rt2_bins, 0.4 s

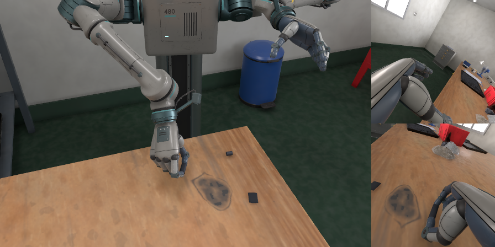R 681 -25 36, 9 34 -93, 96 -27 0, 10, tips 17 26 104, 17 69 105, 7 34 78, -9 30 70, -18 31 62. L 582 252 301, 87 -38 -33, -41 -91 -4, 93, tips 15 10 122, 21 -103 119, 4 -105 123, -13 -106 119, -28 -102 98. Camera 1349 -61 746, -77 5 -64, 6 100 0

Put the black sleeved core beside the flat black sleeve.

0 125 195 128 129 125 186 237 128 128 128 128 128 128 128 128 128 128 128 128 128 128 128 128 128 128 128 128 128 0 128 128 128 128 128 128 128 128 128 128 128 128 128 128 128
